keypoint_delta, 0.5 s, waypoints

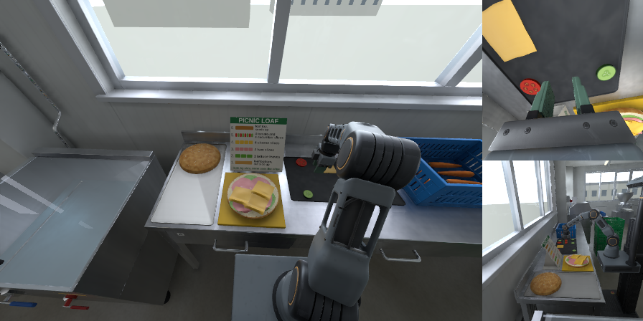R 355 555 496, 0 100 2, -17 2 -99, 34. Base. Camera 648, 0 72 70, 100 0 0

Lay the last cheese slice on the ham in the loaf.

R608500546497500502510501500
